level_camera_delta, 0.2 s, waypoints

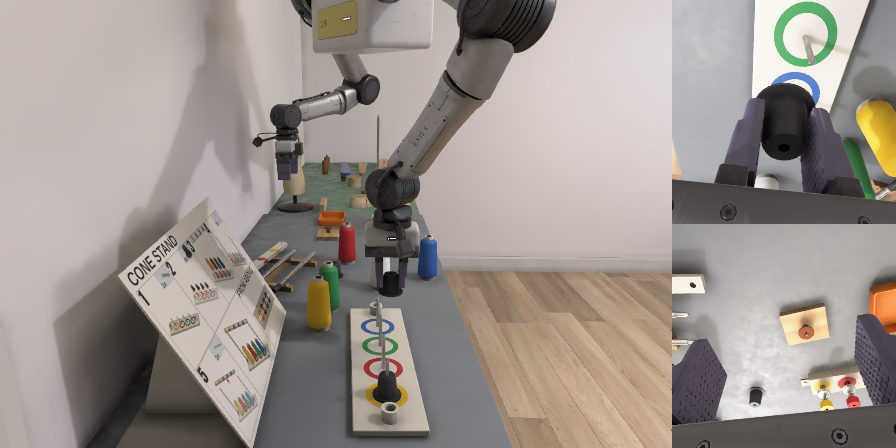R -152 286 1527, 0 100 0, 14 0 99, 94. L 97 359 852, 0 100 1, -100 0 7, 29. Base. Camera 497, 0 29 96, 100 1 0

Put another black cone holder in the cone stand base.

R500500500500500500500 L490494451500515500494 B500500500
